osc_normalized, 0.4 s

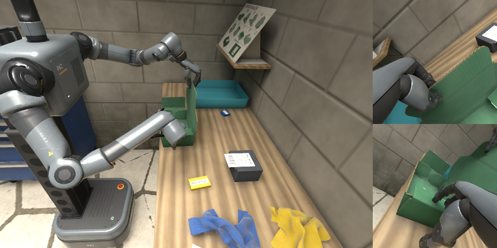R 547 -78 79, 4 24 -97, 15 96 25, 49, tips 17 2 124, 28 92 125, 6 43 75, -13 40 67. L 627 110 269, 0 -1 -100, -100 0 0, 0, tips 17 -38 123, 24 -51 125, 6 -52 124, -13 -50 120. Base. Camera 532 -743 662, 7 80 -59, 100 -6 5

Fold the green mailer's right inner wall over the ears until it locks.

[-0.074, 0.011, 0.028, -0.152, 0.095, -0.421, 0.28, 0.000, 0.000, 0.000, 0.001, -0.006, 0.000, 0.000, 0.000, 0.000, 0.000, 0.000, 0.000, 0.000, 0.000, 0.000, 0.000, 0.000, 0.000, 1.00, 0.000, 0.000, 0.000, 0.000, 0.000, 0.000, 0.000, 0.000, 0.000, 0.000, 0.000, 0.000, 0.000, 0.000, 0.000]
